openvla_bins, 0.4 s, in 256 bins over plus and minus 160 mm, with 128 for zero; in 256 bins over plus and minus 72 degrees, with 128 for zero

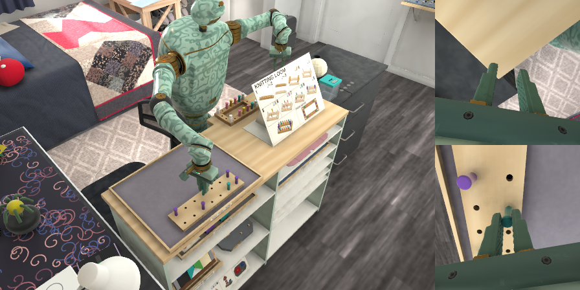R -54 166 1296, 2 74 67, -85 -34 41, 14. L 336 -425 1879, 2 74 68, -99 -10 13, 28. Base. Camera 1050, -2 -74 -67

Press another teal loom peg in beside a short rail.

134 82 124 128 128 128 0 128 128 128 128 128 128 64 128 128 128
